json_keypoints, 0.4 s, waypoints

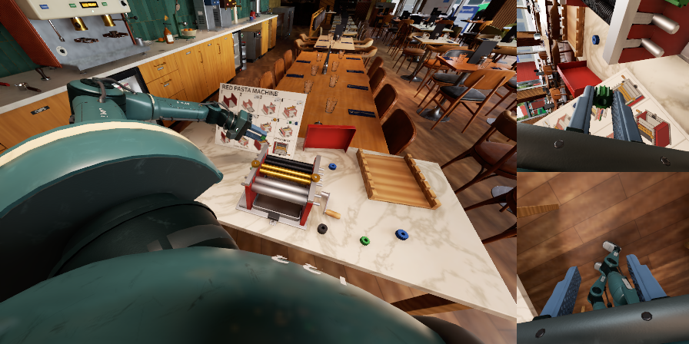R 256 -425 253, -3 0 -100, -82 -57 3, 59. L 479 486 172, 69 -51 -51, -27 47 -84, 23. Base. Head 48 46. Camera 83 60 568, 46 52 -72, 75 -66 0
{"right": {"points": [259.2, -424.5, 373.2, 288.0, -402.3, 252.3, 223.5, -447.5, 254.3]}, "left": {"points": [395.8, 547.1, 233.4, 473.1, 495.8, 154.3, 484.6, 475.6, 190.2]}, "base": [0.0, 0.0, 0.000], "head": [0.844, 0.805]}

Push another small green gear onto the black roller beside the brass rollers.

{"right": {"points": [259.1, -424.3, 373.2, 287.9, -402.3, 252.2, 223.4, -447.4, 254.3]}, "left": {"points": [315.3, 576.9, 163.1, 401.6, 497.4, 136.0, 403.0, 494.6, 156.1]}, "base": [0.1, -0.1, 0.000], "head": [0.842, 0.805]}
